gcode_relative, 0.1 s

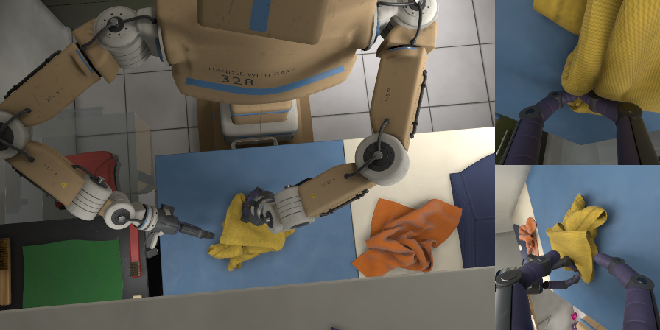R 426 -186 919, 29 71 -64, -24 -59 -77, 43, tips 0 -30 146, 0 30 146. L 357 -65 834, -19 -32 -93, 85 -52 0, 0, tips 0 9 143, 0 -6 143. Base. Camera 395 -70 1972, -12 1 -99, 8 100 0

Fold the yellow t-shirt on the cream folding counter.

T1 G91 G1 X0.0 Y0.0 Z0.0 A0.0 B0.0 C0.0 S43.6
